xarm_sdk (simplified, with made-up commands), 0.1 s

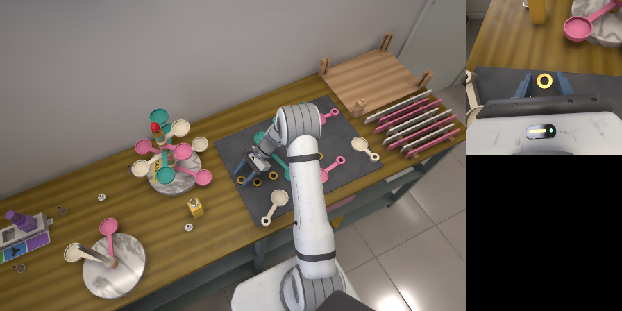R 534 -7 44, -11 70 -71, 99 16 0, 48. Base. Camera 33 199 1193, 46 -17 -87, -42 -91 -5
arm.set_servo_cartesian([533.5, -7.1, 43.8, 179.8, -45.0, 99.7])
arm.set_gripper_position(372)
base.move(0.0, 0.0, 0.0)

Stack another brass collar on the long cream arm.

arm.set_servo_cartesian([532.8, -7.3, 29.6, 179.7, -44.9, 99.7])
